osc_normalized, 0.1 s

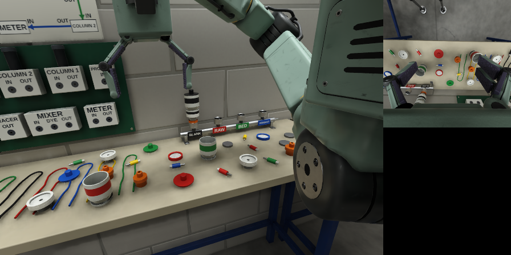R 452 209 265, 0 0 -100, 0 100 0, 120. Base. Camera 109 229 316, 91 -24 -35, -28 -96 -7

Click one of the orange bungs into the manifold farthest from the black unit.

[0.015, -0.082, -0.034, -0.001, -0.001, -0.007, -0.33, 0.000, 0.000, 0.000]
